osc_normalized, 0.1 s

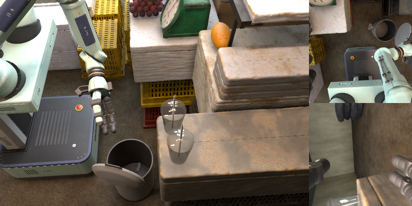R 468 -378 863, 15 -95 -28, 8 29 -95, 102, tips 0 -63 177, 15 61 178, -15 62 178. L 532 1 1245, 0 0 -100, 0 -100 0, 152, tips 0 92 177, 15 -91 178, -15 -91 178. Camera 632 -864 1649, 2 58 -81, 100 -6 -2

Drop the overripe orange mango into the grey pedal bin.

[0.000, 0.000, 0.042, 0.000, 0.000, 0.000, -0.34, 0.000, 0.000, 0.000, 0.000, 0.000, 0.000, 0.000, 0.000, 0.000, 0.001, -0.002, 0.041, 0.000, 0.000, 0.000, -1.00, 0.000, 0.000, 0.000, 0.000, 0.000, 0.000, 0.000, 0.000, 0.000]
